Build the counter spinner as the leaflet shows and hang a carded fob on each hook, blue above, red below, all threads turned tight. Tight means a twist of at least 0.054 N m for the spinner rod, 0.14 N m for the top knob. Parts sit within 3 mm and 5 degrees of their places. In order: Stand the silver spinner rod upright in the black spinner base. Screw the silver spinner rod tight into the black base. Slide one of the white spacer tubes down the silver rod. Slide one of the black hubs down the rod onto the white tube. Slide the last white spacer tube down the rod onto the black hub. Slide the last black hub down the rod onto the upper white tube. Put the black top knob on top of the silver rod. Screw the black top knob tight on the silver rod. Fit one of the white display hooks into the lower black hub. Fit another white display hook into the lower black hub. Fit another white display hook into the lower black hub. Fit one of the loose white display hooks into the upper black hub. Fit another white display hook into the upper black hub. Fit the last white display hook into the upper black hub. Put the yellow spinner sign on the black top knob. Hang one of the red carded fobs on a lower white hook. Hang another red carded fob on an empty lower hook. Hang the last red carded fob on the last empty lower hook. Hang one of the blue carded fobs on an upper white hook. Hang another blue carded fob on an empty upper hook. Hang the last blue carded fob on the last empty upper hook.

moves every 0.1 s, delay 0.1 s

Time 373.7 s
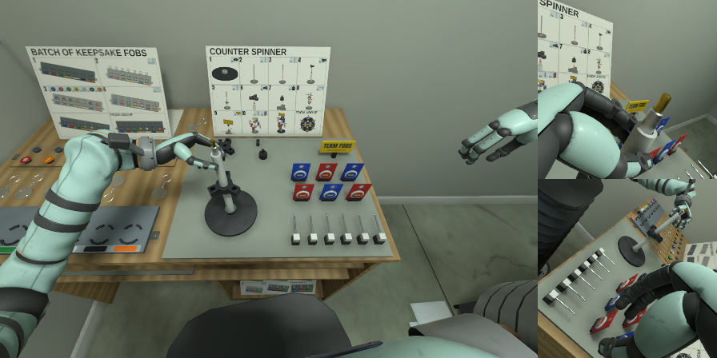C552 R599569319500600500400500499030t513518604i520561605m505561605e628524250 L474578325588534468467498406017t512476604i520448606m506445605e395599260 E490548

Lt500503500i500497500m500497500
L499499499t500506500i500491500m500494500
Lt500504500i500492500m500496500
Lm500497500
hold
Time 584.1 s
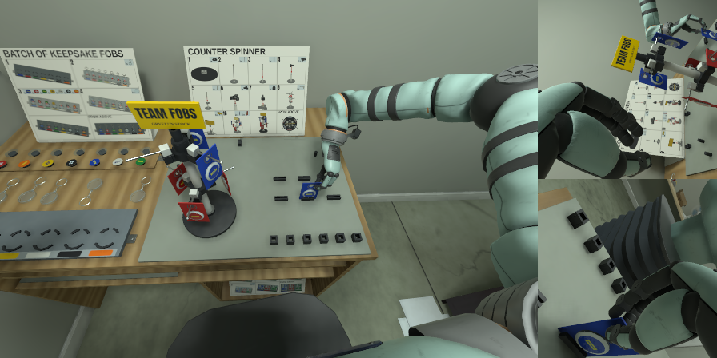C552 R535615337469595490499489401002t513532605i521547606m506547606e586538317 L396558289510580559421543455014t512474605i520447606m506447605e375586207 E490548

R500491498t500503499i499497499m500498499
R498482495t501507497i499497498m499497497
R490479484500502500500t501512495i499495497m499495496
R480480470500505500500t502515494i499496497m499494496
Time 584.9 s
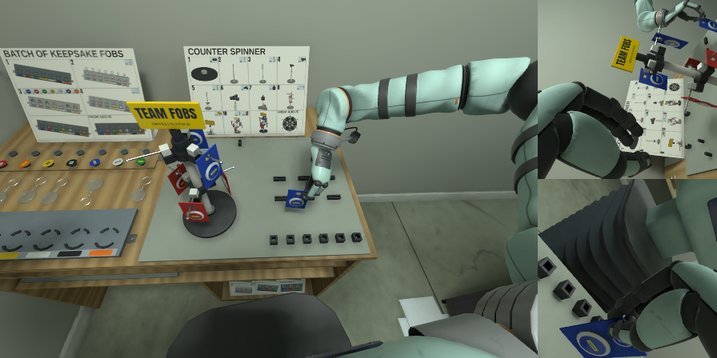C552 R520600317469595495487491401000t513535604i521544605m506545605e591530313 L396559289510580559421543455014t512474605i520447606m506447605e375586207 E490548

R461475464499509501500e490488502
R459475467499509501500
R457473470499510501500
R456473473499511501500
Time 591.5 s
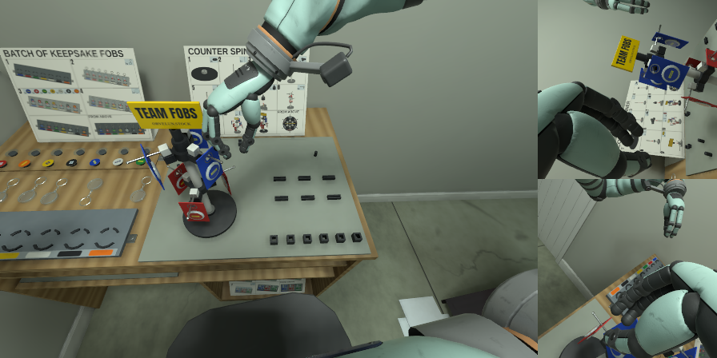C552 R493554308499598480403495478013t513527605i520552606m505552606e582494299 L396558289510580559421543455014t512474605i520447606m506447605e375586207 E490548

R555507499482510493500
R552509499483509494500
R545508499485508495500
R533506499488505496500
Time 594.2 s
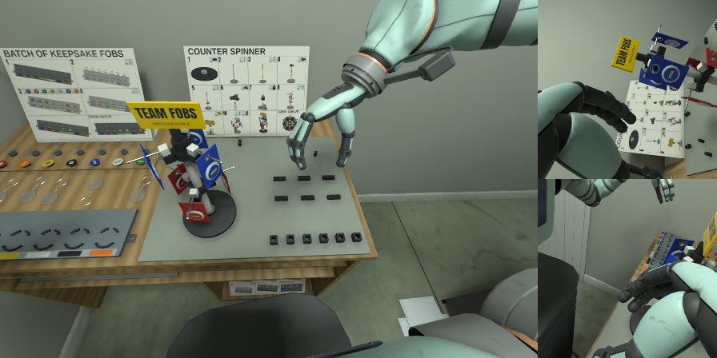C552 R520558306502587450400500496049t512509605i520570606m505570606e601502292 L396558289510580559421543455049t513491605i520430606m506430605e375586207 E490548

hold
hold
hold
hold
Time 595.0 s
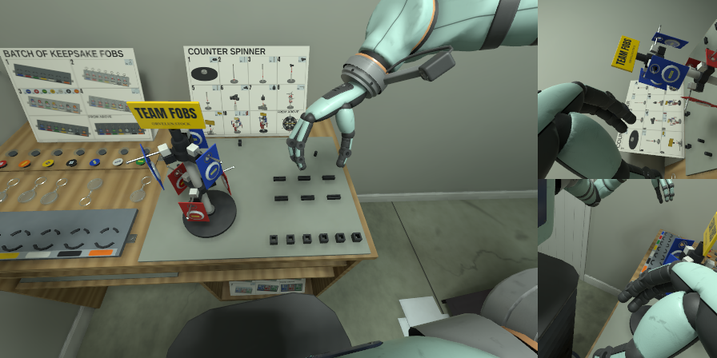C552 R520558306502587450400500496049t512509605i520570606m505570606e601502292 L396558289510580559421543455049t513491605i520430606m506430605e375586207 E490548

done
